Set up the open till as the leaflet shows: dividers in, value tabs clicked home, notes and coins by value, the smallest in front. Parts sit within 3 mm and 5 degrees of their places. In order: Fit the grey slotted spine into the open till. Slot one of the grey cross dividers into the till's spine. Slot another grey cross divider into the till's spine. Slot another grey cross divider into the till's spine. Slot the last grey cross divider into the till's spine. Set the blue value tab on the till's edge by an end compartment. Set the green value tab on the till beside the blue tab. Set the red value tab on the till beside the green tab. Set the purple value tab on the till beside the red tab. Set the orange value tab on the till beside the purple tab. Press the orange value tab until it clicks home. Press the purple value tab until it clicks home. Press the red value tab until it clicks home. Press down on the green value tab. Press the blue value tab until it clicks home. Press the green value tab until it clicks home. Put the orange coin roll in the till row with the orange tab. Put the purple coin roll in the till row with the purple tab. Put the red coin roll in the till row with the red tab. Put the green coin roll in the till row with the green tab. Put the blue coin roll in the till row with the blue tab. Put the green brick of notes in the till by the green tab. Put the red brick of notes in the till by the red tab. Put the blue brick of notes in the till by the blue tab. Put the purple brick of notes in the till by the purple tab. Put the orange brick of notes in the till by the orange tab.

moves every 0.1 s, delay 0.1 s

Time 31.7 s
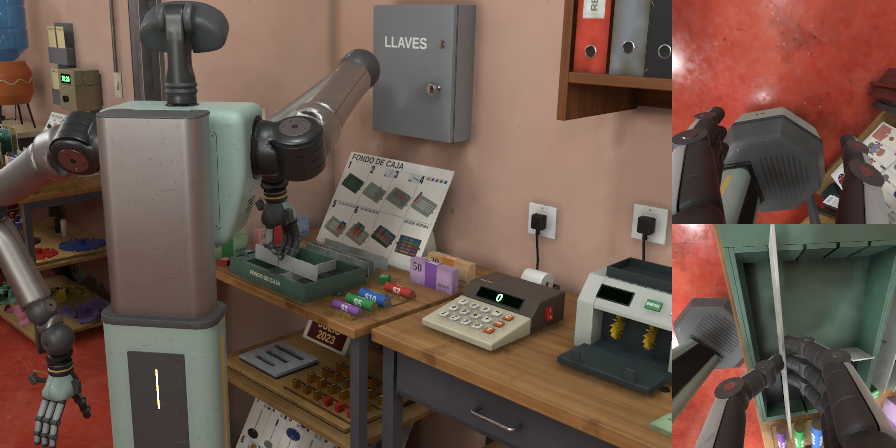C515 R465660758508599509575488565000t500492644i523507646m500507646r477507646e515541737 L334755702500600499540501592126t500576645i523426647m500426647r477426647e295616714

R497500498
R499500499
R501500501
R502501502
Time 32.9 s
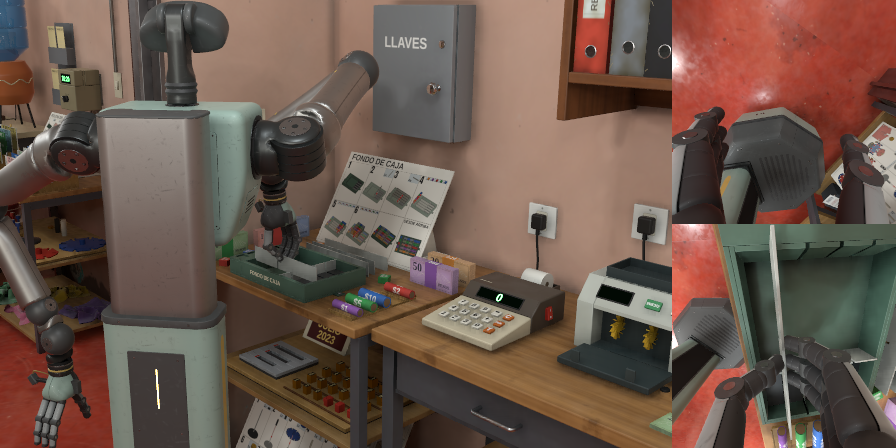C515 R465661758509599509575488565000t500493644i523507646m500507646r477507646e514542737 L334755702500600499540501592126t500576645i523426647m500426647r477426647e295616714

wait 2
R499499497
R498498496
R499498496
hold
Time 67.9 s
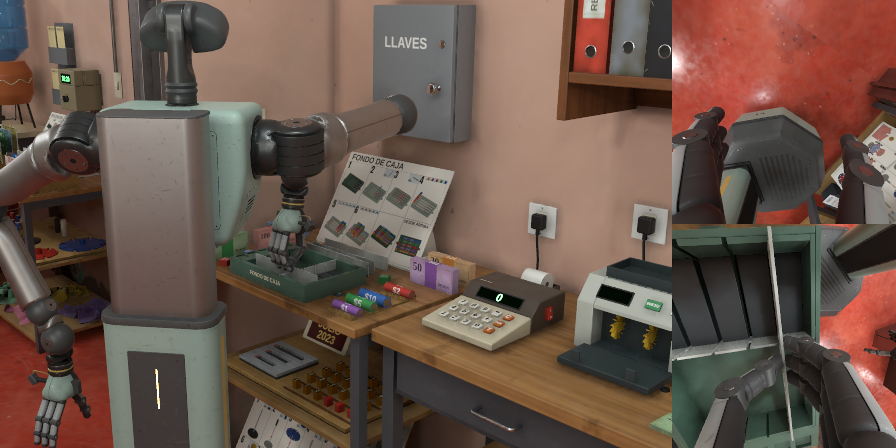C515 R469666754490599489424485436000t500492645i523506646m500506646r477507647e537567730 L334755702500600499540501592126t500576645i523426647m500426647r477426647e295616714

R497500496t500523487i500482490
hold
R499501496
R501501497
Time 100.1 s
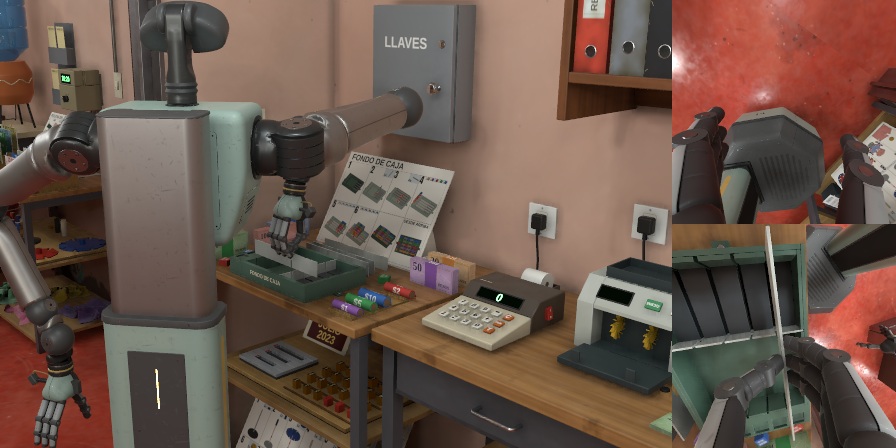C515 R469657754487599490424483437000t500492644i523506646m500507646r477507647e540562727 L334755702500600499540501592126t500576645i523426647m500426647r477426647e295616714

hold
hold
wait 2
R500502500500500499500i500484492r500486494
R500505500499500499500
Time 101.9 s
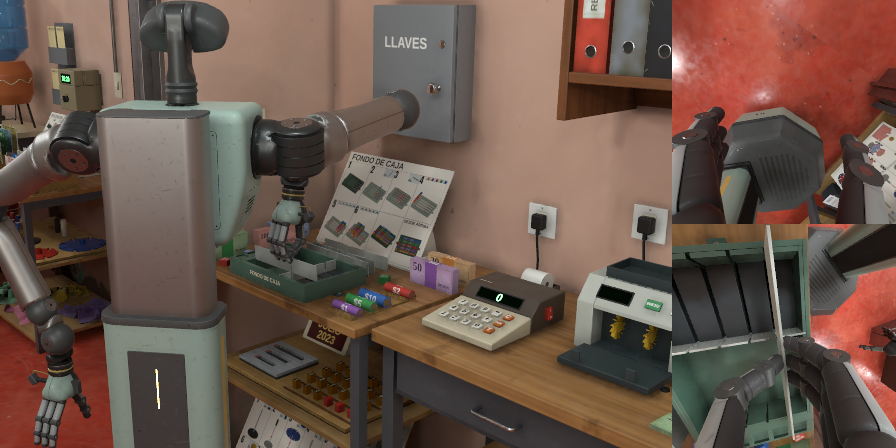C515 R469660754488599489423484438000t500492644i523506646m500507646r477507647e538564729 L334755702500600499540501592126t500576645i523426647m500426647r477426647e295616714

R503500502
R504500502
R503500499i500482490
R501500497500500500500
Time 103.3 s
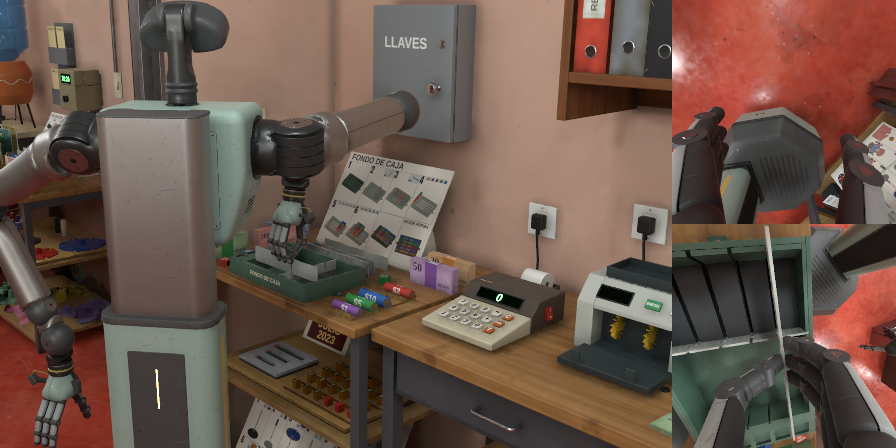C515 R469661755488599489423484438000t500492644i523506646m500507646r477507647e538565729 L334755702500600499540501592126t500576645i523426647m500426647r477426647e295616714

R501505498
R500505498
R500505499
R501505499
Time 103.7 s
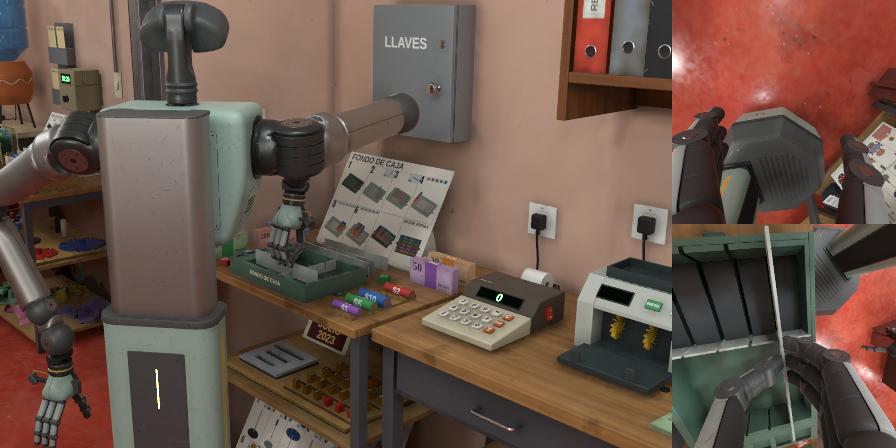C515 R469664754488599489423484438000t500492644i523506645m500507646r477507647e538566729 L334755702500600499540501592126t500576645i523426647m500426647r477426647e295616714

R501505499
R500505499
R501499499
hold
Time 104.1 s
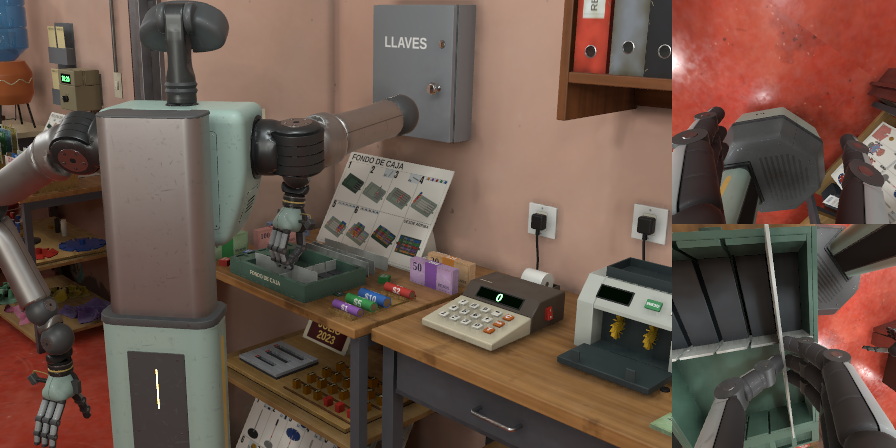C515 R469665755488599489423484438000t500492644i523506645m500507646r477507647e538567730 L334755702500600499540501592126t500576645i523426647m500426647r477426647e295616714

hold
hold
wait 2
R502499500
R504500500i500480488m500488495
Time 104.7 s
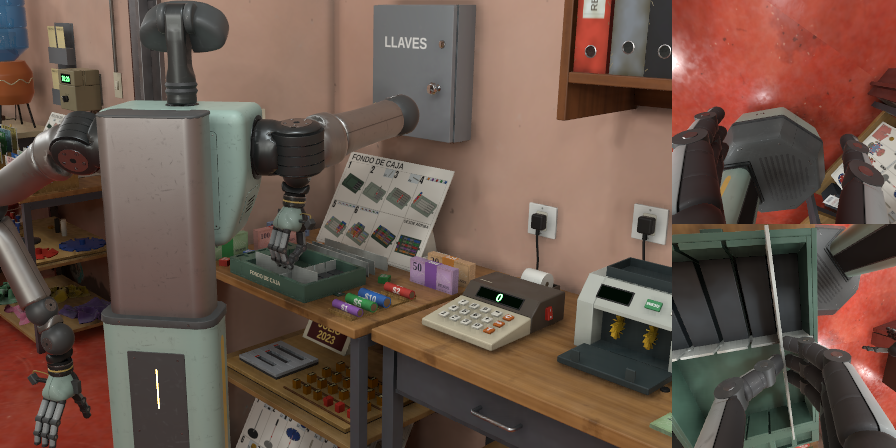C515 R469665754488599489423484438000t500492644i523506645m500507646r477507647e538567730 L334755702500600499540501592126t500576645i523426647m500426647r477426647e295616714

R504500501
R503500501t500523487
R501500500
R499500500500500500500
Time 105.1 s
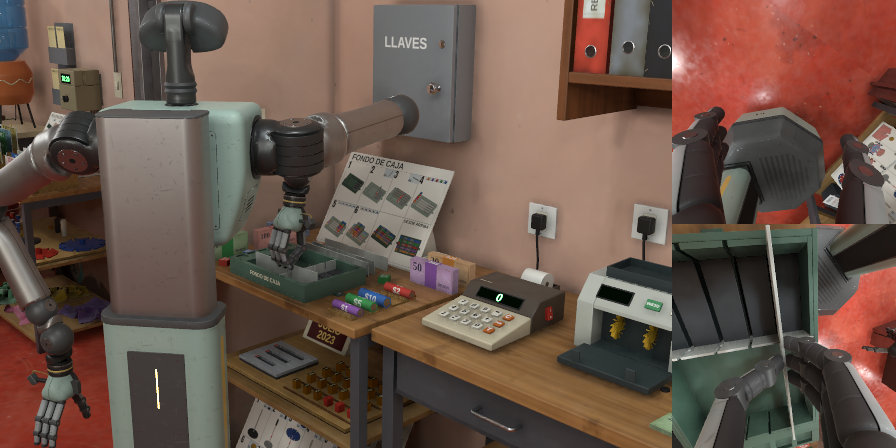C515 R469665755488599488424483438000t500493644i523506645m500507646r477508647e538567729 L333755702500600499540501592126t500576645i523426647m500426647r477426647e295616714

R498500498
R497500497
R498500496
R500500496
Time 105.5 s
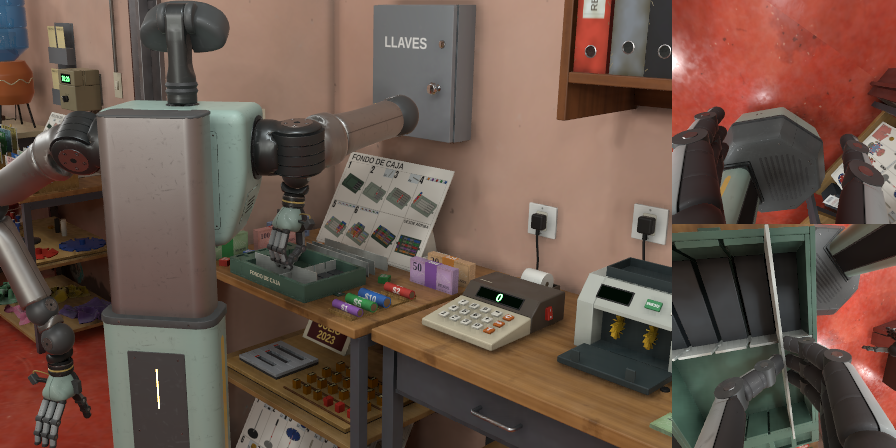C515 R469665754488599489423484438000t500492644i523506645m500507646r477507647e537567730 L334755702500600499540501592126t500576645i523426647m500426647r477426647e295616714

R501500497
R502501499
hold
R501500499
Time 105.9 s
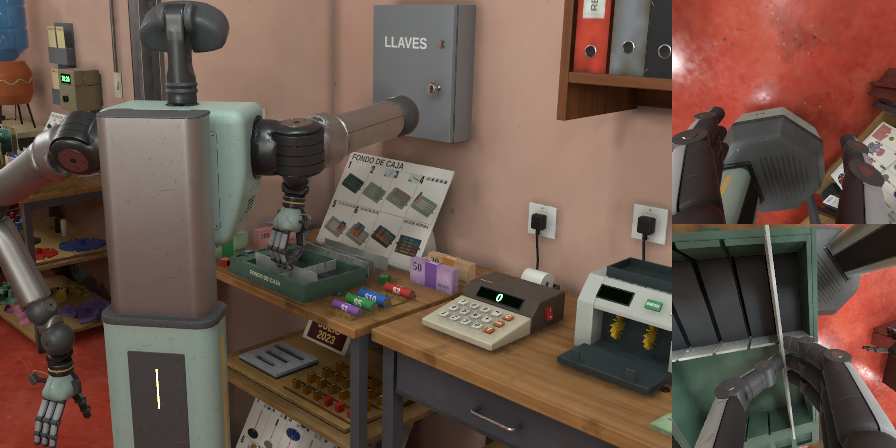C515 R469666754488599489423484438000t500492644i523506645m500507646r477508647e538568730 L334755702500600499540501592126t500576645i523426647m500426647r477426647e295616714

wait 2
R501500499
R501502499i500479487
R501504499
R501505499
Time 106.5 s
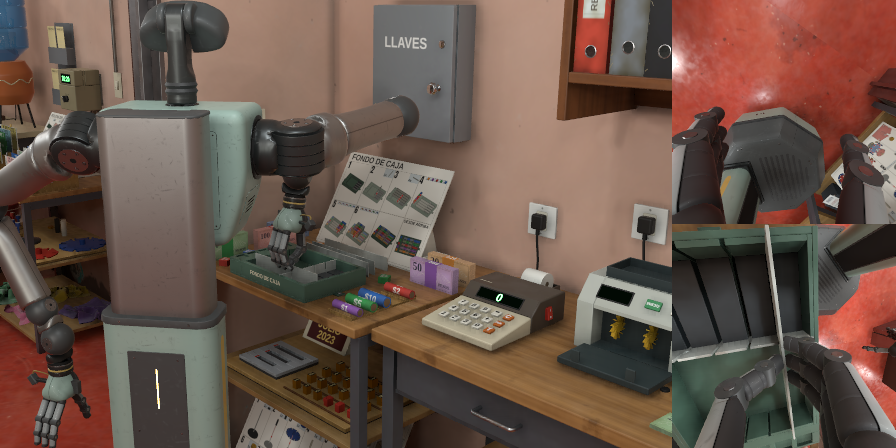C515 R469666754488599489423483438000t500492644i523506645m500507646r477508647e538568730 L334755702500600499540501592126t500576645i523426647m500426647r477426647e295616714

R501499499
R501499499
hold
hold
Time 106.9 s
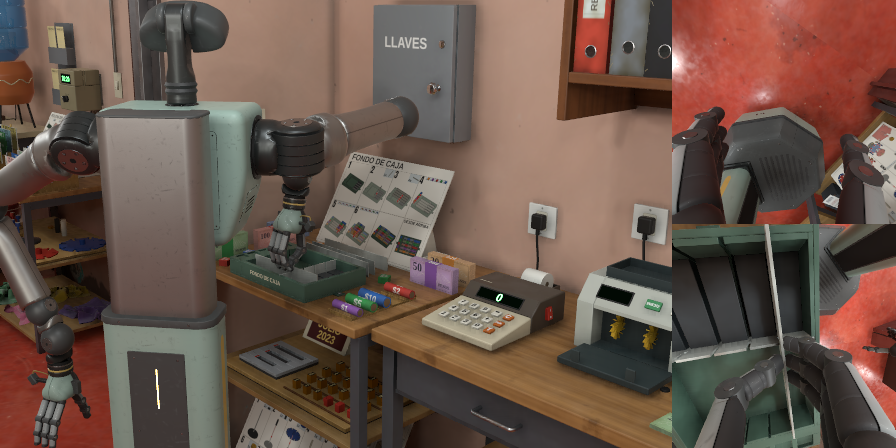C515 R469667755488599488423483438000t500492644i523506645m500507646r477508647e538568730 L334755702500600499540501592126t500576645i523426647m500426647r477426647e295616714

hold
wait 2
R499500498500499500500
R498500497
R498500497
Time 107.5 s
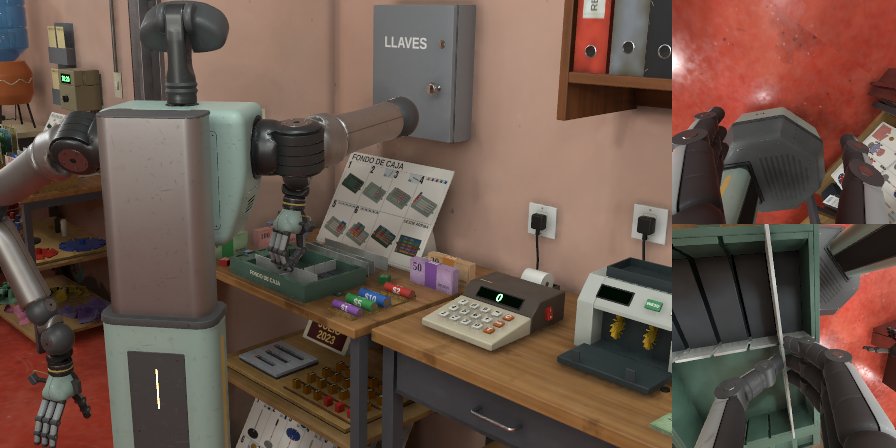C515 R469667754488599488423483438000t500492644i523506645m500507646r477507647e537568730 L334755702500600499540501592126t500576645i523426647m500426647r477426647e295616714

R499500497r500488495
R501500497
R504500499
R505500500
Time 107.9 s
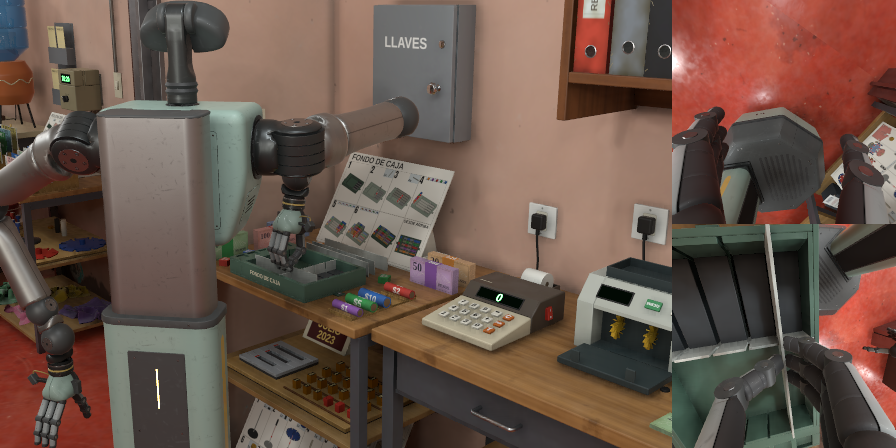C515 R469667754488599489424484438000t500492644i523506645m500507646r477507647e538568730 L334755702500600499540501592126t500576645i523426647m500426647r477426647e295616714

R505500501499499500500
R505501502
R504501502
R502501500t500522488i500477486r500487494
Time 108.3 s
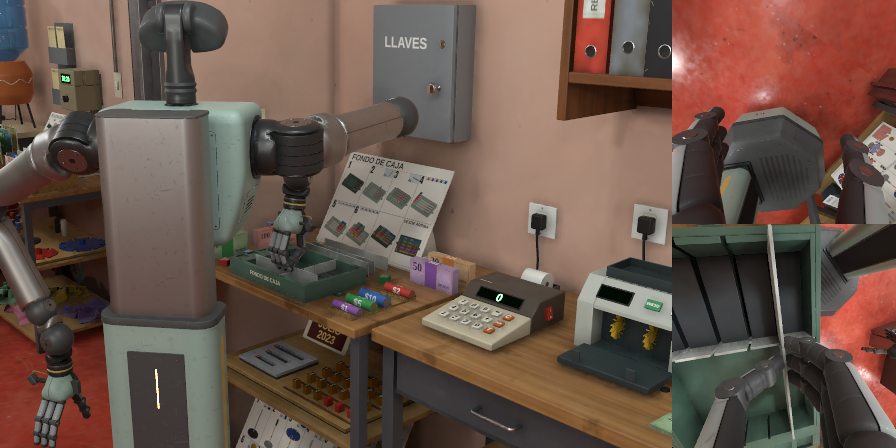C515 R469667755488598487424482437000t500493644i523507645m500507647r477508647e538569730 L333755702500600499540501592126t500576645i523426647m500426647r477426647e295616714

R501502499
R501502498
hold
hold
R501503499
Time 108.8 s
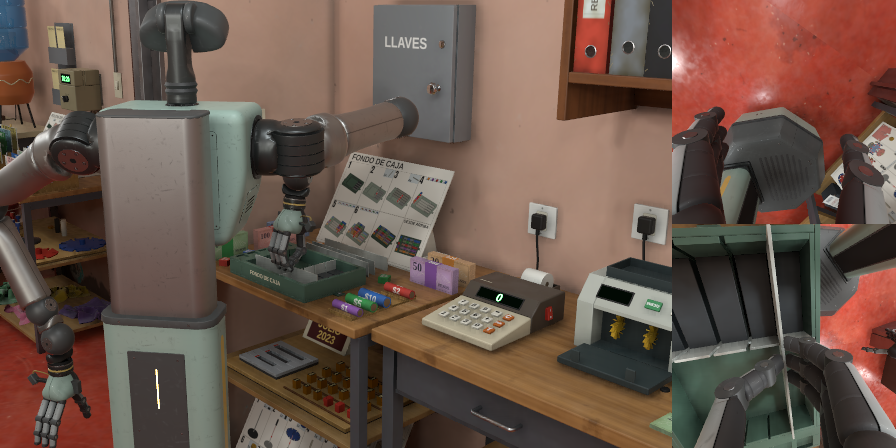C515 R469667755488598488424483438000t500492644i523506645m500507646r477508647e538569730 L334755702500600499540501592126t500576645i523426647m500426647r477426647e295616714

R502505499
R501499499
hold
R501500499
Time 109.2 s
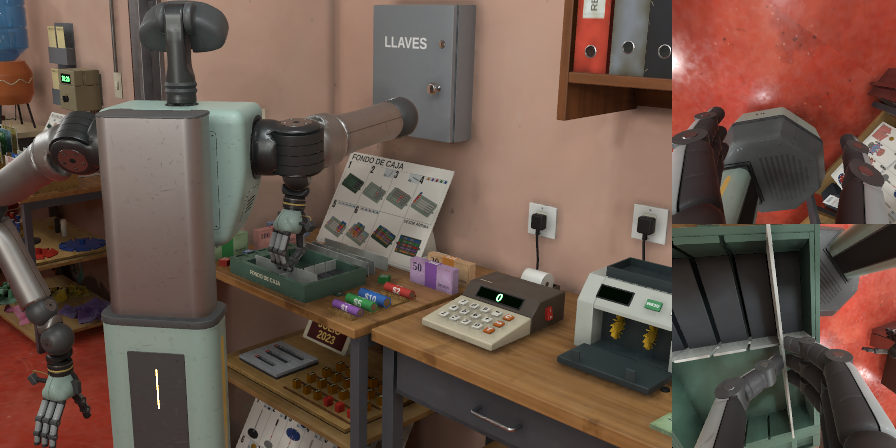C515 R469667755488598487424483438000t500492644i523506644m500507646r477508647e537569730 L334755702500600499540501592126t500576645i523426647m500426647r477426647e295616714

hold
hold
hold
R504500499
R507500500501500500500
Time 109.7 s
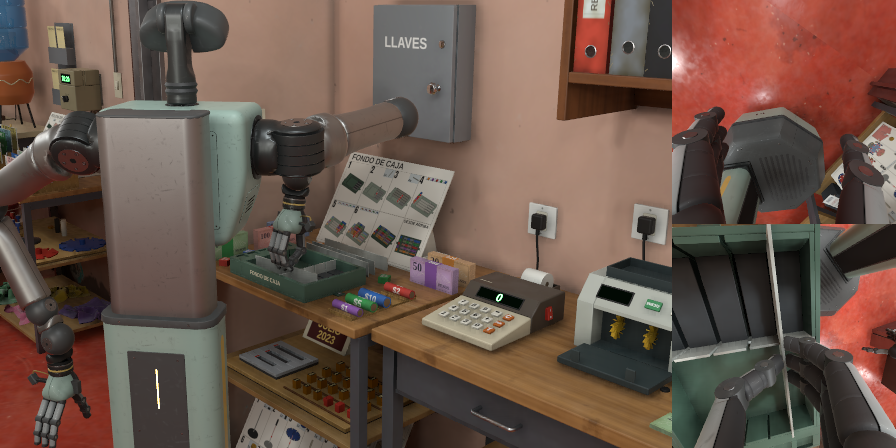C515 R469667755488599488424483437000t500492644i523506644m500507646r477508647e537569730 L334755702500600499540501592126t500576645i523426647m500426647r477426647e295616714

R506500501501500500500
hold
R503501500
R500501499
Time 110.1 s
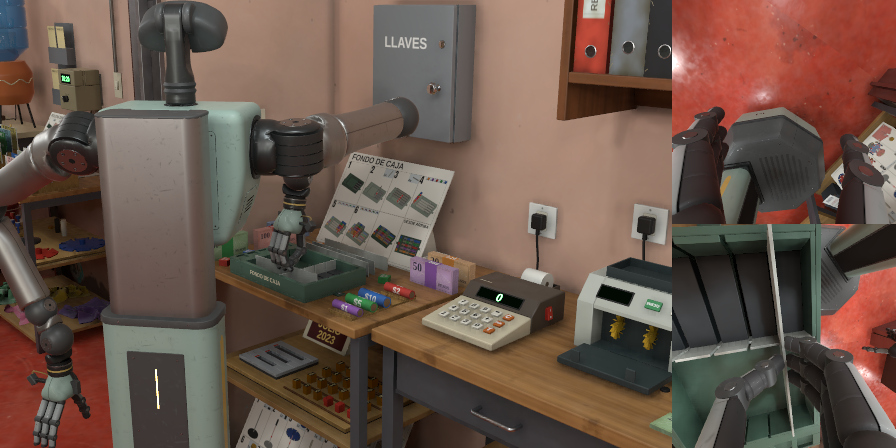C515 R469667755488599488424483437000t500493644i523507645m500507647r477508647e538569729 L333755702500600499540501592126t500576645i523426647m500426647r477426647e295616714

R499501497
R498501495
R498501494
R500501495
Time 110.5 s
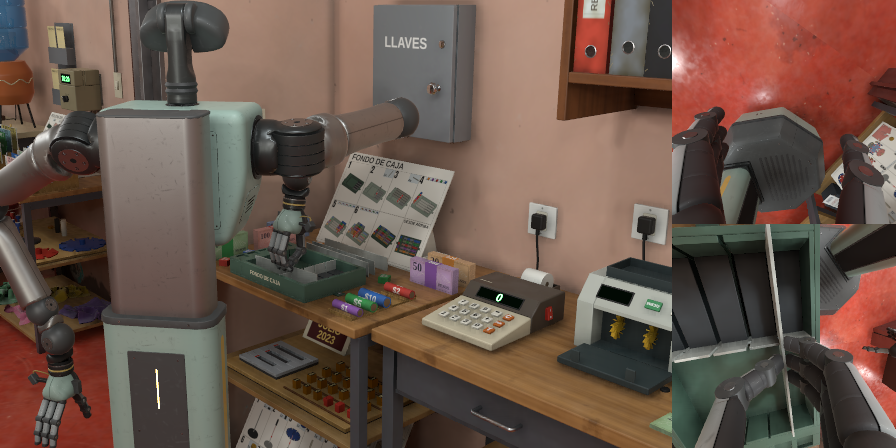C515 R469667754488599489424483438000t500492644i523506644m500507647r477508647e538569730 L334755702500600499540501592126t500576645i523426647m500426647r477426647e295616714

R502502497
R503502499
R503502499
hold
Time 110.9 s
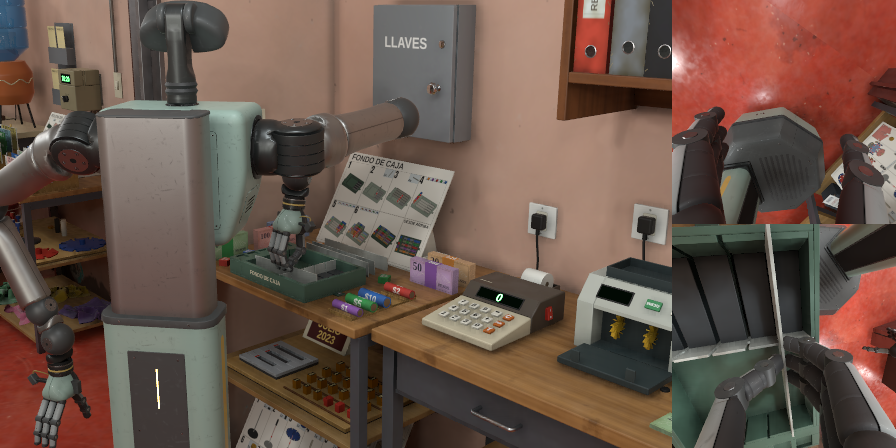C515 R469667754488599489424484438000t500492644i523506644m500507646r477507647e538569730 L334755702500600499540501592126t500576645i523426647m500426647r477426647e295616714

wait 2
R503504498
R503507498
R501499499
R502499499t500525484i500487496m500486493r500485492
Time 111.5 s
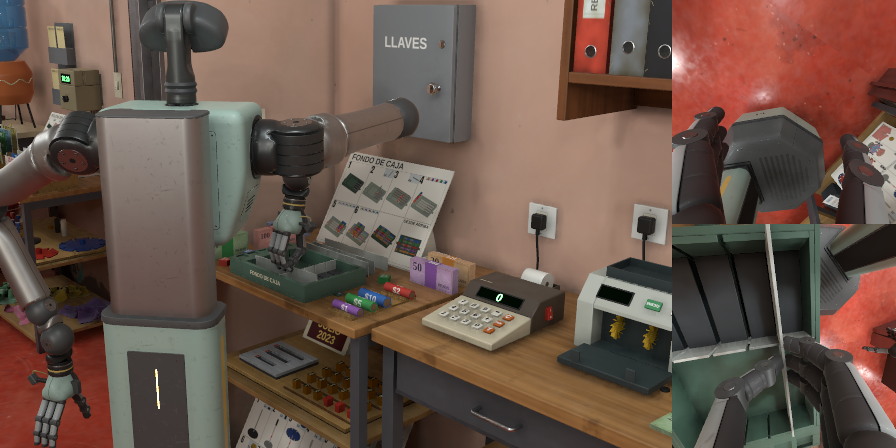C515 R469667755488599488424483438000t500492644i523506644m500507646r477507647e538569730 L333755702500600499540501592126t500576645i523426647m500426647r477426647e295616714

hold
hold
hold
Rt500524485i500485493
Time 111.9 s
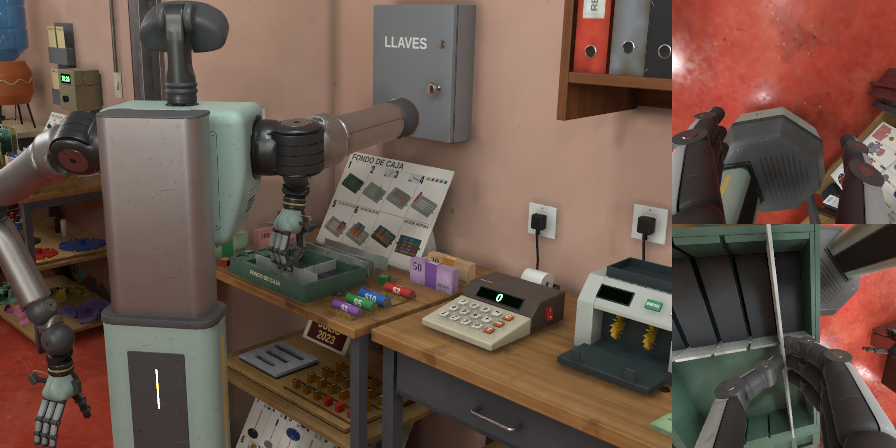C515 R469666755488599488424483437000t500493644i523507645m500507646r477508647e538569730 L334755702500600499540501592126t500576645i523426647m500426647r477426647e295616714

R502500498
R502496498
R502491498
R502488498
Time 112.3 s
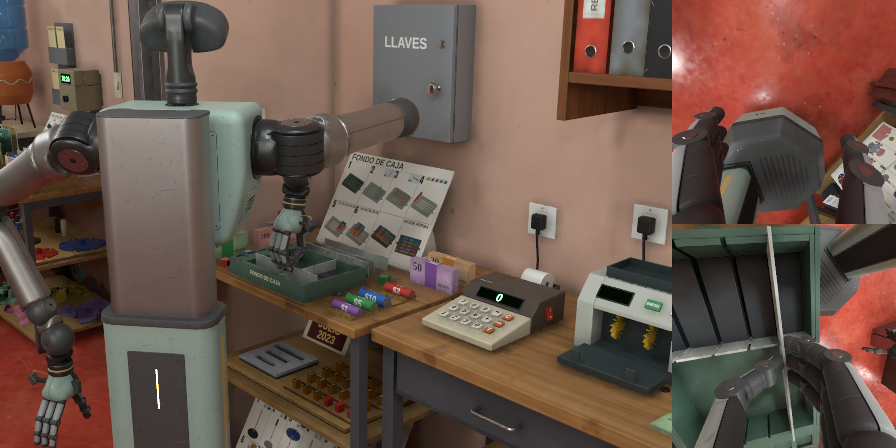C515 R469666754488599488424483437000t500493644i523507646m500507646r477507647e538569729 L334755702500600499540501592126t500576645i523426647m500426647r477426647e295616714

R501488499
R501488499
R501487499
R501488499e500490499
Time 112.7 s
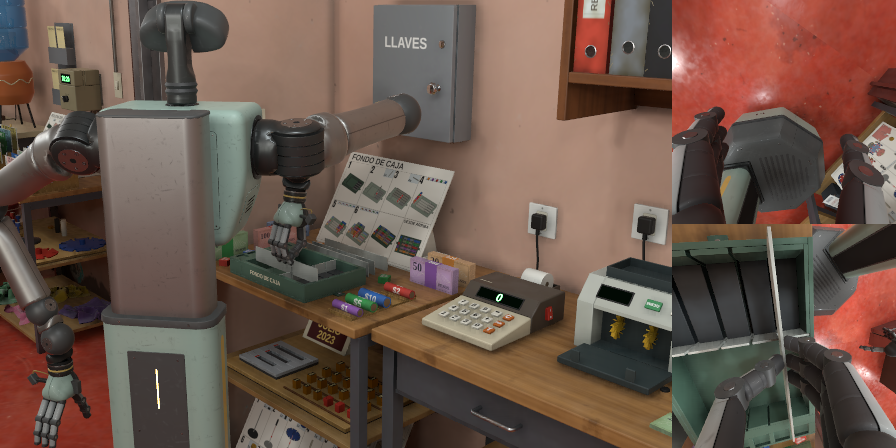C515 R469661754488599489424483437000t500493644i523507646m500507646r477507647e539566728 L334755702500600499540501592126t500576645i523426647m500426647r477426647e295616714

R501489498t500524486i500484492m500486493r500486494e499488499
R500493499e498491500
R500497499500501500500
hold
